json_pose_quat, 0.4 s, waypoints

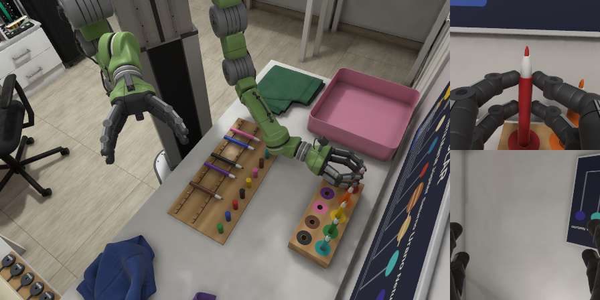R 535 -192 1185, 97 -11 -21, 9 99 -10, 126, tips 18 -74 147, 18 74 147, -18 74 147, -18 -74 147. L 669 307 877, 84 54 -4, 54 -84 0, 9, tips 18 13 146, 18 -12 146, -18 -12 146, -18 13 147. Base. Camera 942 -183 1634, -57 21 -80, 43 90 -7
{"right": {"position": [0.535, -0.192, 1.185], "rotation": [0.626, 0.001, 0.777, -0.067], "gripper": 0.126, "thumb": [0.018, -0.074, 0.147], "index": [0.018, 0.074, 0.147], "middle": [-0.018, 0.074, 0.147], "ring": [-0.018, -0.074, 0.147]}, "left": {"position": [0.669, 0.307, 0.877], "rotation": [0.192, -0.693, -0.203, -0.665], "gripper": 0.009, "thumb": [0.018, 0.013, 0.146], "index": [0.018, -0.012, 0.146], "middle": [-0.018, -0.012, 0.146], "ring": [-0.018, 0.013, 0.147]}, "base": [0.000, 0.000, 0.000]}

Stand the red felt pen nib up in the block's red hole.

{"left": {"position": [0.669, 0.307, 0.851], "gripper": 0.011, "thumb": [0.018, 0.014, 0.146], "index": [0.018, -0.013, 0.146], "middle": [-0.018, -0.014, 0.146], "ring": [-0.018, 0.014, 0.147]}}
